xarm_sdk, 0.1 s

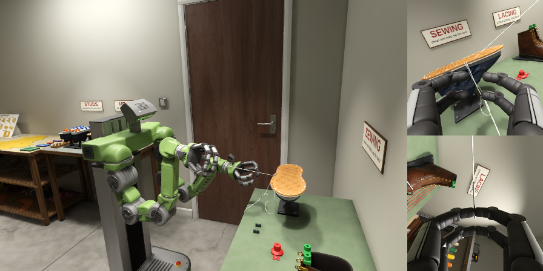R 601 -323 1156, 90 -44 0, 18 37 91, 0, tips 18 -7 130, 18 6 131, -18 6 130, -18 -6 130. L 667 33 972, 94 -35 0, -33 -88 -35, 22, tips 18 19 131, 18 -19 131, -18 -19 131, -18 19 131. Base. Camera 890 -1037 1444, -40 89 -24, 92 40 -5
right.set_servo_cartesian([600.6, -322.9, 1156.3, 90.0, 24.0, 64.1])
right.set_gripper_position(0)
right.move_thumb(18.4, -6.7, 130.1)
right.move_index(18.4, 5.9, 130.5)
right.move_middle(-18.4, 5.9, 130.3)
right.move_ring(-18.4, -5.8, 130.4)
left.set_servo_cartesian([666.5, 33.5, 971.7, -89.9, -69.6, -110.5])
left.set_gripper_position(150)
left.move_thumb(18.3, 19.2, 130.9)
left.move_index(18.4, -19.0, 130.5)
left.move_middle(-18.4, -18.9, 130.8)
left.move_ring(-18.4, 19.2, 130.9)
base.move(0.0, 0.0, 0.0)

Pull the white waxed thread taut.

right.set_servo_cartesian([573.3, -379.7, 1184.3, 90.1, 24.1, 64.0])
right.move_thumb(18.4, -4.9, 128.1)
right.move_index(18.4, 1.4, 127.6)
right.move_middle(-18.4, 0.3, 127.5)
right.move_ring(-18.4, -0.2, 127.5)
left.set_servo_cartesian([664.1, 13.9, 985.7, -89.7, -58.1, -111.9])
left.set_gripper_position(148)
left.move_thumb(18.3, 19.1, 130.9)
left.move_index(18.4, -19.2, 130.5)
left.move_middle(-18.4, -19.0, 130.7)
left.move_ring(-18.4, 19.4, 130.8)
